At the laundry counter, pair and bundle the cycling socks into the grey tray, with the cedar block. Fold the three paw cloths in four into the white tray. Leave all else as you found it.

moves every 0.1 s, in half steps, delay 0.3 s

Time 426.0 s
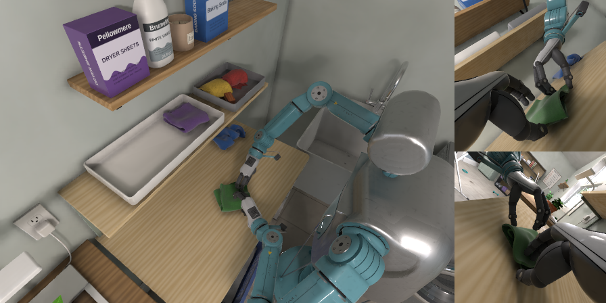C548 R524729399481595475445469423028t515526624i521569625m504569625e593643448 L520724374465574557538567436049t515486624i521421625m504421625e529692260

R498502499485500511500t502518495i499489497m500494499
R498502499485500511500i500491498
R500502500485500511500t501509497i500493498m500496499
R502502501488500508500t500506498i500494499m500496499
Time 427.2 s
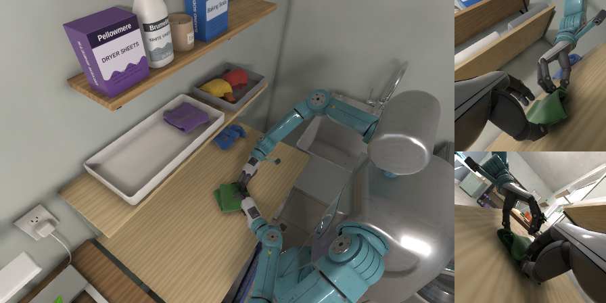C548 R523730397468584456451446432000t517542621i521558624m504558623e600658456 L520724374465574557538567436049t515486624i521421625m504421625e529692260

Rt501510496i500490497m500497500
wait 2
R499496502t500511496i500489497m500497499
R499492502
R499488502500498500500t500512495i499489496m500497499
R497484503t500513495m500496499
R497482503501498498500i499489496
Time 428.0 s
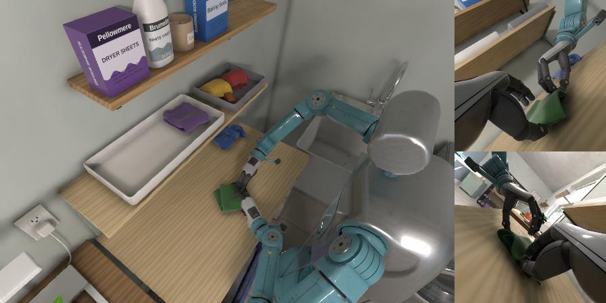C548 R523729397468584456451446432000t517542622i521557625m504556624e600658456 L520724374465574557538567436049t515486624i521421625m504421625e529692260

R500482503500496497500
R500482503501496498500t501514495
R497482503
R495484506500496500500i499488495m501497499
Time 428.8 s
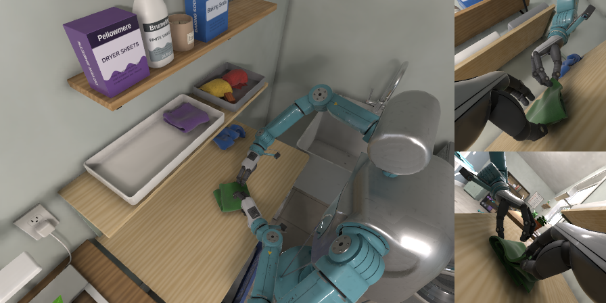C548 R522722399470584455453446430000t517543623i522557625m504554624e599652455 L520724374465574557538567436049t515486624i521421625m504421625e529692260

R487492510500492500500
R485492508500492500500
R486496507500492500500
R485500508500492500500
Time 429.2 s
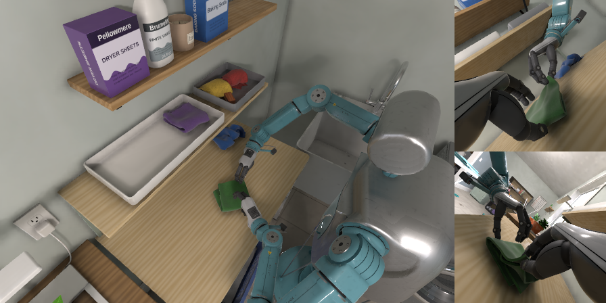C548 R520720400473585454457447427000t517543623i522557625m505554624e596650452 L520725374465574557538567436049t515486624i521421625m504421625e529692260

R485504505500490500500
R483506504500490500500
R483506504500490500500
R486504504500492500500
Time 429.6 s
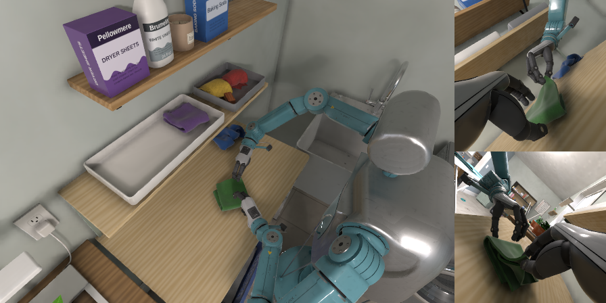C548 R517719402476585452462447424000t517543623i522557625m505554624e592652448 L520724374465574557538567436049t515486624i521421625m504421625e529692260

R490504502500496500500
R494502500500498500500
hold
hold
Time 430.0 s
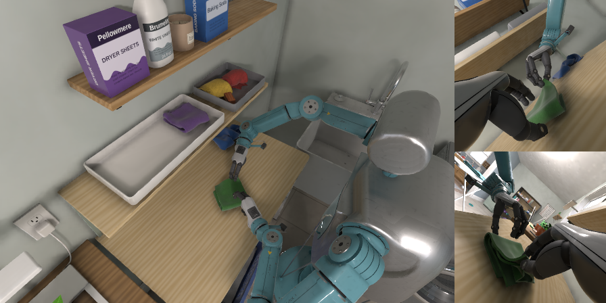C548 R514720403480585451468447422000t517543623i522557625m505554624e588657443 L520725374465574557538567436049t515486624i521421625m504421625e529692260

hold
R502502501
R504504501500502500500
R507506501500504500500
R507506501502504501500
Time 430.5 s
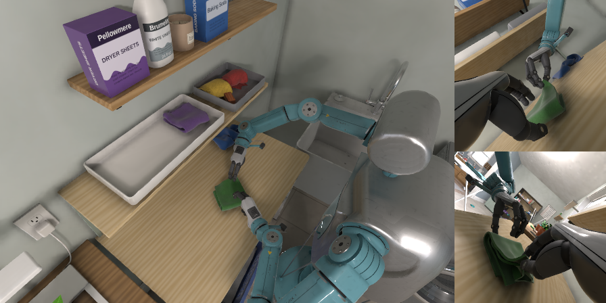C548 R513720403480585450468447421000t517543623i522557625m505553624e587658442 L520724374465574557538567436049t515486624i521421625m504421625e529692260

R506506502500504500500
R505504504
R503502505t500505497i499495497m500502500
R502498504t499489501i499507500m499513501
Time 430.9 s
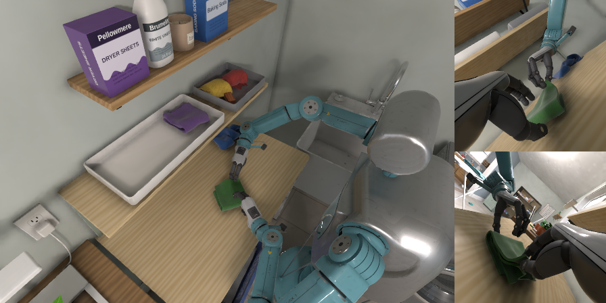C548 R514722403479585451467447422000t517543623i522557625m505553624e589657444 L520724374465574557538567436049t515486624i521421625m504421625e529692260

R502498504t498478501i499516500m500515501
R502498504t499477502i499517501m500516501
R502500504t499485501i500511501m500510501
R503500505t500494500
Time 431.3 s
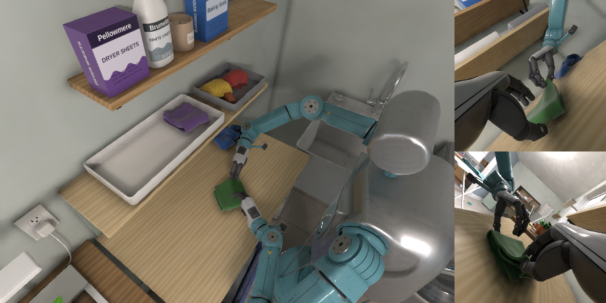C548 R515722404479585451466447423007t516538623i521560625m504561624e589657445 L520725374465574557538567436049t515486624i521421625m504421625e529692260

R505498507t500499500
R507496511503502500500
R510494513503504500500
R511492515501506498500
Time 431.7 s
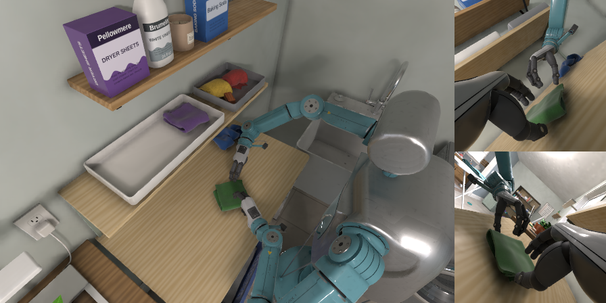C548 R515722405479585451466447423040t515519624i521574626m504573625e590657445 L520725374465574557538567436049t515486624i521421625m504421625e529692260

R511492518501506498500
R511492518503504500500
R511492518503504500500
R514492517503506497500
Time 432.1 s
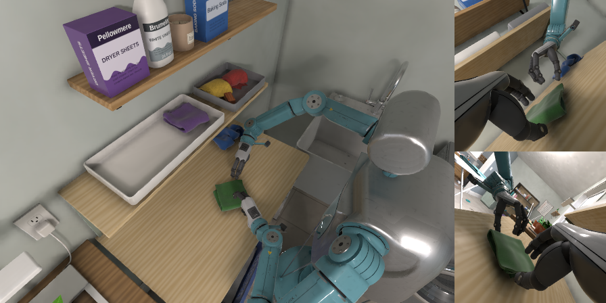C548 R518720408478585453463448423040t515520624i521574626m504574625e592654448 L520724374465574557538567436049t515486624i521421625m504421625e529692260

R517488520504510495500
R520484522507514495500
R525482526510520495500
R526480528508522494500
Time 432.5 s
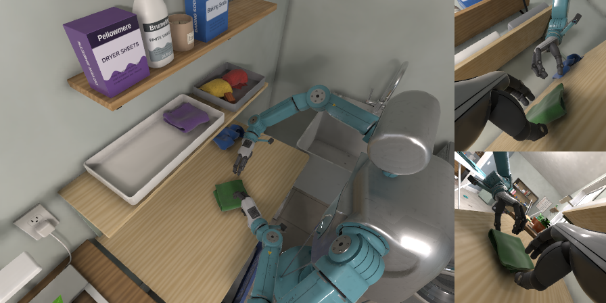C548 R520719412477587456459450423040t515520624i521574626m504574625e596650452 L520725374465574557538567436049t515486624i521421625m504421625e529692260

R526478528508522494500
R525480526508522494500
R522484521508518494500
R517488514507512495500
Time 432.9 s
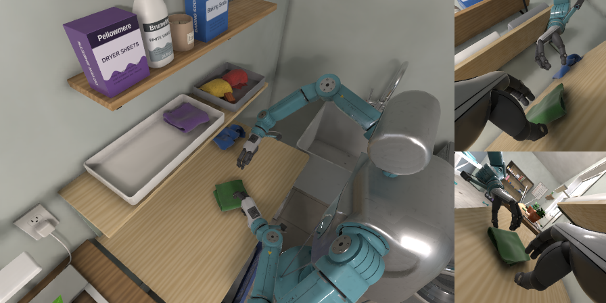C548 R525715418474590465446457428040t515520624i521574626m504574625e603641457 L520724374465574557538567436049t515486624i521421625m504421625e529692260

R509494508
hold
R500500500500500500500
hold
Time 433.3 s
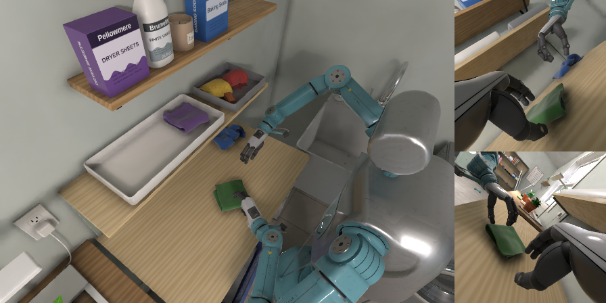C548 R530712423474593473436462433040t515520624i521574626m504574625e611633460 L520724374465574557538567436049t515486624i521421625m504421625e529692260

hold
L497500503495502496500t500502500i500497500m500497500
L492498506490504494500t500506500i500494500m500494500
L489496509482508490500
L487496512478510489500
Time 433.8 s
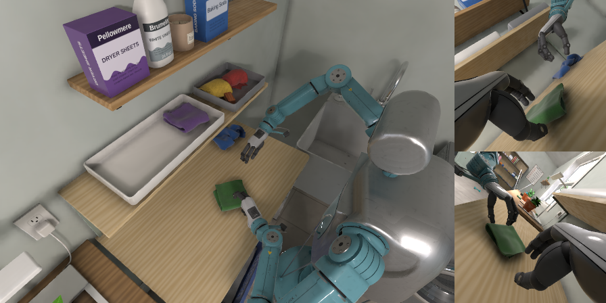C548 R530712423474593473436463433040t515520624i521574626m504574625e611633460 L520725374465575557538567436050t515486624i521421625m504421625e529692260

L484496513476510488500
L486496514476510488500
L487496512476512488500
L487498512476510488500
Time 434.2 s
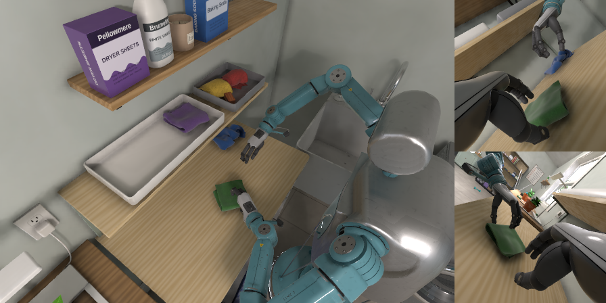C548 R530712423474593473436463433040t515520624i521574626m504574625e611633460 L518724376474584548539555426061t515491624i521416625m504415625e524688263

L490500512478508489500
L492506509482508490500
L495510506484506491500
L498514506484504494500e484482525
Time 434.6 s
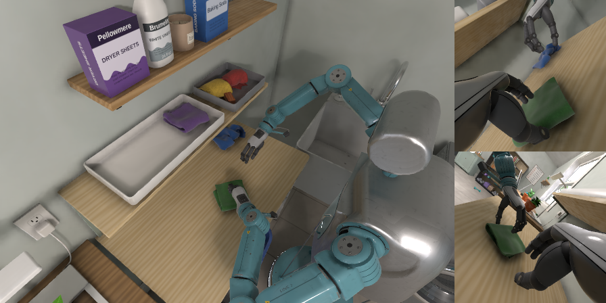C548 R530712423474593473436463433040t515520624i521574626m504574625e611633460 L515724378485593534536537415061t515491624i521415625m504415625e518680268

L498514506485504496500
L498512506487504494500
L498510506488504495500
L499508504491502498500
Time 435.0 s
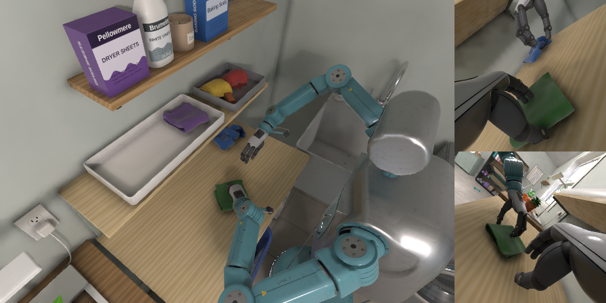C548 R530712423474593473436463433040t515520624i521574626m504574625e611633460 L514727379491597523534525409061t515491624i521415625m504415625e514676274

hold
L500502500498500499500
hold
hold
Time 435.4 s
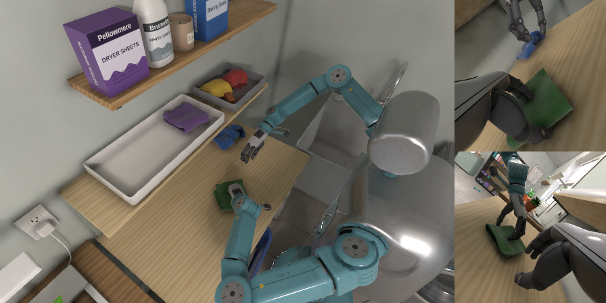C548 R530712423474593473436463433040t515520624i521574626m504574625e611633460 L514729380494599516533517407061t515491624i521415625m504415625e512674278

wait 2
L500502500
Lm501500500
Lt500497500i500502500m500502500
L499504502503500500500t500494500i500503500
L499506504506502502500t500488500i500507500m500503500
L499504504506502502500t501480498i500512499m500506499
L499500504504500501500t502474495i499517498m500509498
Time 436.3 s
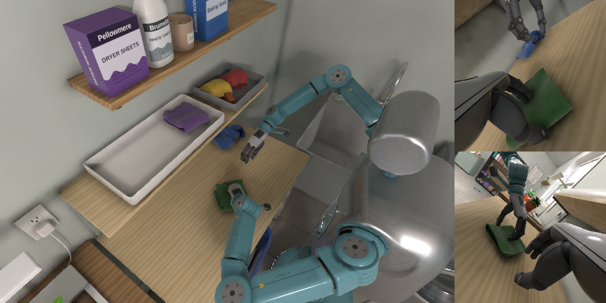C548 R530712423474593473436463433040t515520624i521574626m504574625e611633460 L514729380495599516533516407061t515491624i521416625m504415625e512674278

L496500505504500501500t502478494i499517497m500510498
L498502506504500501500t501489497i500511498m500508499
L499504504504500501500t499499501i500506500m500505501
L499502504504500501500t499503502i500502500m500503501
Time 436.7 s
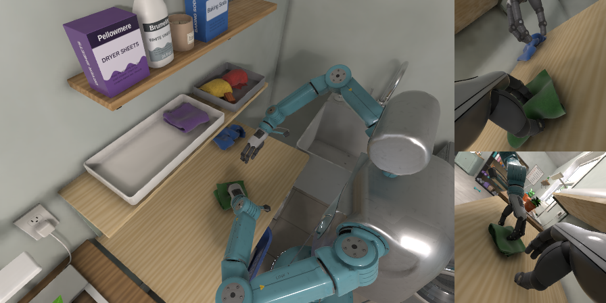C548 R530712423474593473436463433040t515520624i521574626m504574625e611633460 L514729381494598520532521408033t516472623i521426625m504422624e512675278

L499500504504500501500t499505502i500500501m500501501
L499502504506500502500t499508502i500498501m500501501
L498502506506500502500t499510502i500497501m500500501
L498502506506500502500t499506502i500499501m500501501
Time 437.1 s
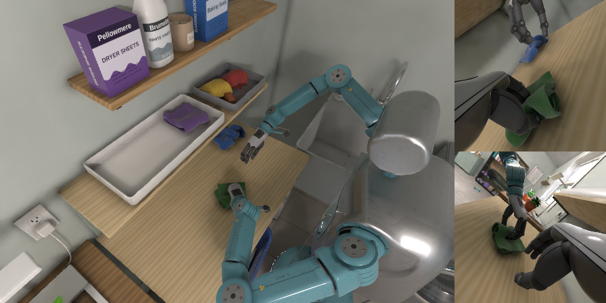C548 R530712423474593473436463433040t515520624i521574626m504574625e611633460 L513729382493597523532524408018t516465621i521434624m504430624e513677277

L497502503507500504500t500501501
L497502503509500505500t501493499i500504499m500502499
L497502503510500503500t501484496i500511497m500505498
L499502504512500502500t502477492i500516495m500508497
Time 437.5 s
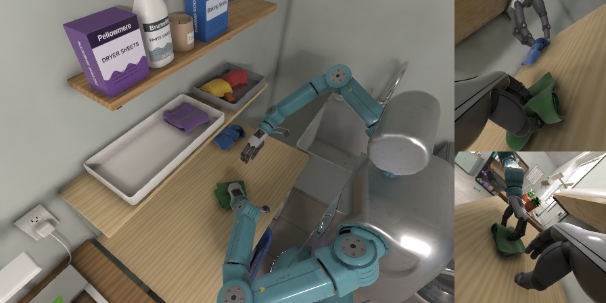C548 R530712423474593473436463433040t515520624i521574626m504574625e611633460 L513729383491596527531529409027t515473624i521432625m504430625e514678277

L499502504515500504500t502480493m500508498
L499500504516500506500i499512496
L500502503518500507500t502483494i499513496m501506499
L499502502518500507500
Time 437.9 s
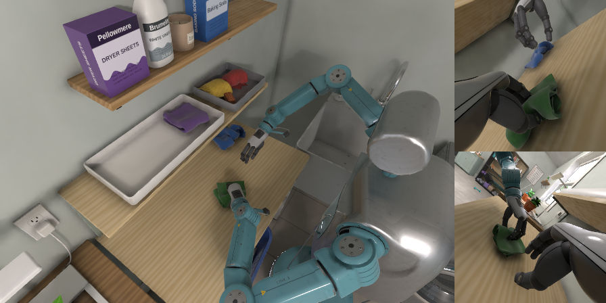C548 R530712423474593473436463433040t515520624i521574626m504574625e611633460 L513729384489593534531536412013t516463622i521438624m504434624e515681275

L499500502512500505500t502483493i500514495m500507498
L499500502506500502500t502482493i499515495
Lm500508497
hold
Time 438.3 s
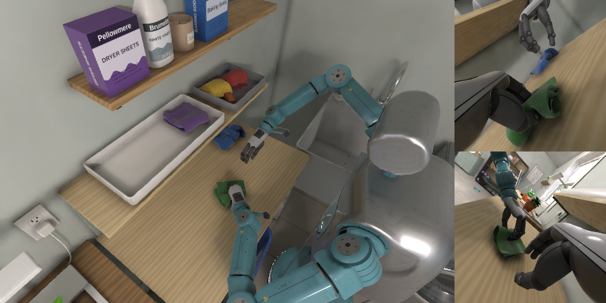C548 R530712423474593473436463433040t515520624i521574626m504574625e611633460 L512729385485588545529548417010t516461622i521438625m505436625e519686272

L500502500i500516494
Lt503481492
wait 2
R497500503500502500500 L500498500
R495500506500506500500 L500494500m500508497
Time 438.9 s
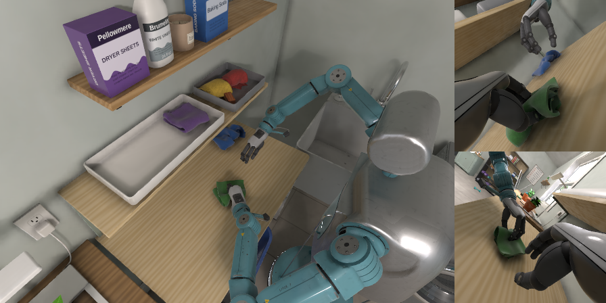C548 R530712423474593473436463433040t515520624i521574626m504574625e611633460 L512729385484586547528550418009t516461622i521438625m504437625e520688271

R492502509500510500500 L500490500
R492502512498514499500 L500484500502498501500
R490502515498518499500 L500478497
R486504520500522500500 L500474497503498500500
R483504523500526500500 L498468496504498501500
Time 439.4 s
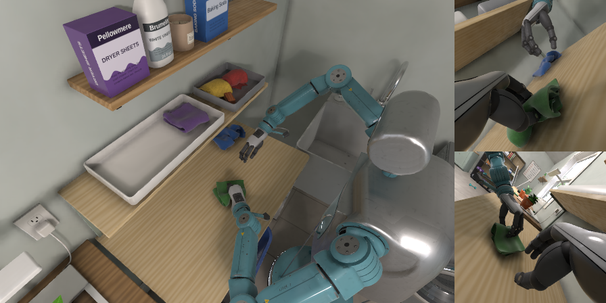C548 R529712424473593474433463436040t515520624i521574626m504574625e612633461 L512728385484586547528550418009t516461622i522438625m504437625e519687271

R484504525500528500500 L500462494503496503500
R487504528500530500500 L498454493502494501500
R490504531498530499500 L496446492502494501500
R491504532500528497500 L496440489502494501500
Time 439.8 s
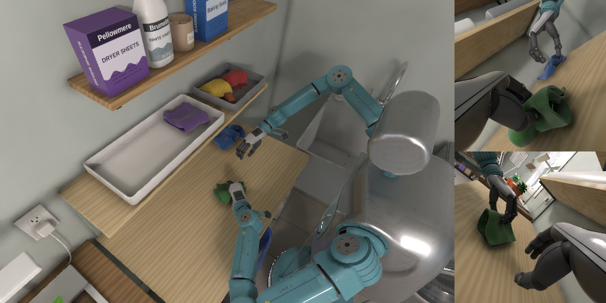C548 R525712429469593479422463449040t515520624i521574626m504574625e614635463 L512721385482585549529552420009t516461622i522438625m504437625e519685270

R494502532500528497500 L495434488501492498500
R497502534500528497500 L492430485501490498500e491460495
R500502537500528497500 L492426485500488500500
R501502535500528497500 L490424484502486501500
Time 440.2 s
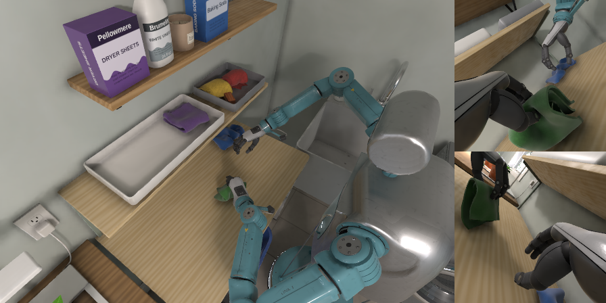C548 R523713436467593485413464467040t515520624i521574626m504574625e618639466 L511709382479585549533553422009t515461622i522438625m504437625e518681268

R503502534500526497500 L490424484502486501500
R506502534498524496500 L487424484502486501500i499516494
R508502531498522496500 L487424484502486501500
R509502529501520496500 L486424483503486503500
